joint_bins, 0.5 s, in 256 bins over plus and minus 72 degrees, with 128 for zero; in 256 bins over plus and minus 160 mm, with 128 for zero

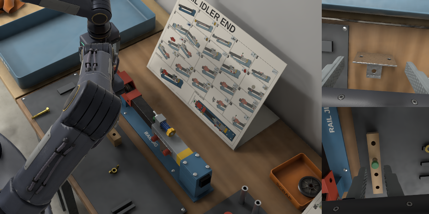R joints -15 43 27 96 -38 64 -30, 422 14 94, 0 0 -100, -100 0 0, 28. L joints 1 38 10 87 -38 65 -64, 525 222 78, 0 14 -99, 100 0 0, 101. Torso joints 506. Base. Camera 54 -800 1206, 36 52 -78, 82 -57 0

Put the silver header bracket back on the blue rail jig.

128 132 125 130 125 122 130 64 129 133 127 130 126 121 130 233 128 128 128 128
